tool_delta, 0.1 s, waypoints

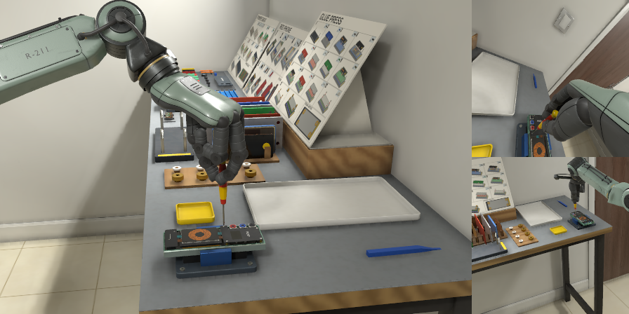R -25 287 703, 11 99 -3, 91 -11 -40, 1, tips 21 45 148, 31 67 150, 8 63 149, -14 50 69. Base. Camera 425, 0 35 94, 100 0 0

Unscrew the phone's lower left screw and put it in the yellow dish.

R496501502500507450499t501506498i498494498m500500501r500500500 B500500500
